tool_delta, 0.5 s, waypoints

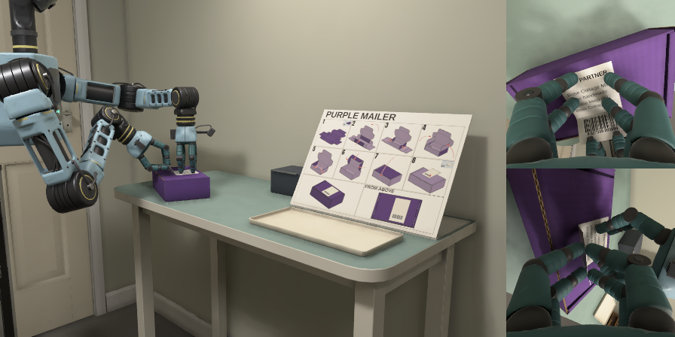R -271 228 1397, 73 63 28, 59 -78 22, 0, tips 19 -14 128, 19 2 124, -19 3 125, -19 -12 128. L -209 246 1420, 1 100 0, 5 0 -100, 30, tips 19 23 131, 19 -23 130, -19 -23 131, -19 23 131. Base. Camera 1126, 0 17 98, 100 0 0

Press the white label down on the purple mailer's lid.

R500487467500500500506t500500501i500507505m500506504r500500501 L500500507500499500501t499500501i500498502m500499500r500500501 B500501500
